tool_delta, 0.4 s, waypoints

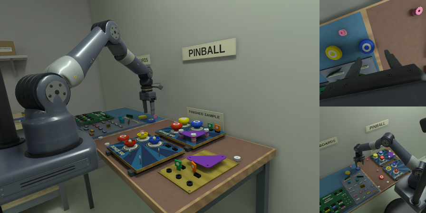R -85 256 1094, 0 100 -1, 58 -1 -81, 67. Base. Camera 312, -2 21 98, 100 9 0

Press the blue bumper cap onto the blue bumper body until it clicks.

R517482524500501500500 B500500500
